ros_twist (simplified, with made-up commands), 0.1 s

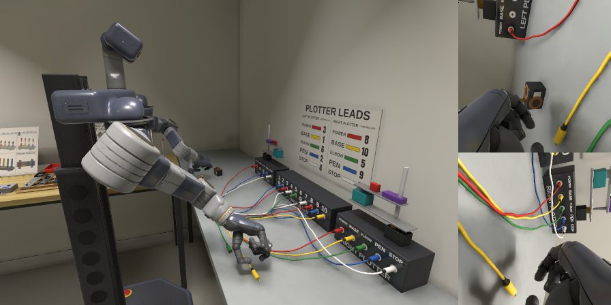R 370 -450 42, 1 -66 -75, 100 -3 3, 10, tips 17 29 106, 17 65 108, 6 43 74, -10 40 66, -21 39 59. L 372 305 43, 1 66 -75, -100 -2 -4, 10, tips 17 -29 107, 17 -65 108, 6 -43 74, -10 -40 66, -22 -39 60. Base. Camera 154 -912 486, 29 92 -27, 95 -30 -1

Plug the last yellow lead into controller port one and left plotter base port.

right_twist: {linear: {x: 0.003, y: 0.002, z: -0.049}, angular: {x: 0.04, y: -0.01, z: 0.08}}
right_gripper: {position: 0.010}
right_thumb: {thumb_x: 0.000, thumb_y: 0.000, thumb_z: 0.000}
right_index: {index_x: 0.000, index_y: 0.000, index_z: 0.000}
right_middle: {middle_x: 0.000, middle_y: 0.000, middle_z: 0.000}
right_ring: {ring_x: 0.000, ring_y: 0.000, ring_z: 0.000}
right_little: {little_x: 0.000, little_y: 0.000, little_z: 0.000}
left_twist: {linear: {x: 0.003, y: 0.006, z: -0.053}, angular: {x: 0.00, y: 0.00, z: 0.13}}
left_gripper: {position: 0.010}
left_thumb: {thumb_x: 0.000, thumb_y: 0.000, thumb_z: 0.000}
left_index: {index_x: 0.000, index_y: 0.000, index_z: 0.000}
left_middle: {middle_x: 0.000, middle_y: 0.000, middle_z: 0.000}
left_ring: {ring_x: 0.000, ring_y: 0.000, ring_z: 0.000}
left_little: {little_x: 0.000, little_y: 0.000, little_z: 0.000}
cmd_vel: {linear: {x: 0.000, y: 0.000}, angular: {z: 0.00}}
